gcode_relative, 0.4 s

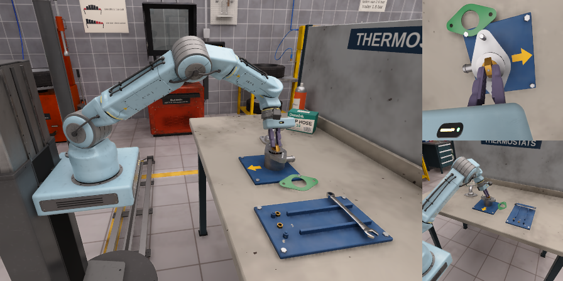R 674 -87 96, -1 -48 -88, -100 1 0, 11. Base. Camera 312 -816 440, 17 90 -39, 98 -19 0

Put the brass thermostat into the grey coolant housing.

G91 G1 X-0.2 Y0.1 Z-8.3 A0.0 B0.0 C0.0 S0.4
